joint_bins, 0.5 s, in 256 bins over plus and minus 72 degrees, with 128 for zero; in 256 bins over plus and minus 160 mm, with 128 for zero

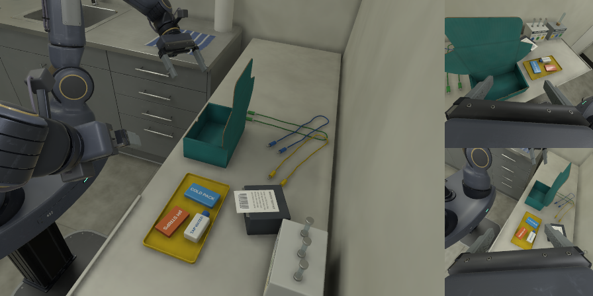R joints -19 15 -13 93 30 83 54, 400 -72 364, -18 71 -68, 83 48 28, 110. L joints 51 -3 -14 113 47 69 67, 324 427 274, 68 -41 -61, -43 -89 12, 110. Torso joints 587. Base. Camera 714 -368 720, -23 72 -66, 93 36 6

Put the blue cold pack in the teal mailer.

128 128 128 128 128 128 128 255 115 150 139 137 144 94 126 172 128 128 128 128
